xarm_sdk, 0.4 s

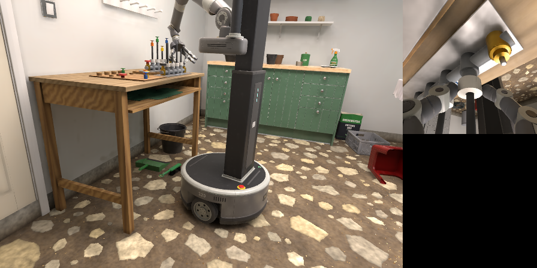R 533 -190 931, -43 26 -86, -58 -81 5, 35, tips 0 -30 176, 30 124 157, 0 28 178, -30 121 161. Base. Camera -606 1357 999, 48 -81 -32, -85 -52 5
arm.set_servo_cartesian([533.0, -189.7, 930.6, 176.8, 30.1, -37.0])
arm.set_gripper_position(195)
arm.move_thumb(0.0, -30.1, 175.7)
arm.move_index(30.3, 124.0, 157.5)
arm.move_middle(0.0, 28.1, 177.7)
arm.move_ring(-30.3, 120.5, 160.7)
base.move(0.0, 0.0, 0.0)

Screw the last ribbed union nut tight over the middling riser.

arm.set_servo_cartesian([530.9, -192.1, 930.0, 176.7, 30.1, -64.6])
arm.set_gripper_position(95)
arm.move_thumb(0.0, -10.2, 169.3)
arm.move_index(30.3, 111.4, 167.4)
arm.move_middle(0.0, -0.9, 167.3)
arm.move_ring(-30.3, 110.3, 168.9)
base.move(0.2, 0.0, 0.0)
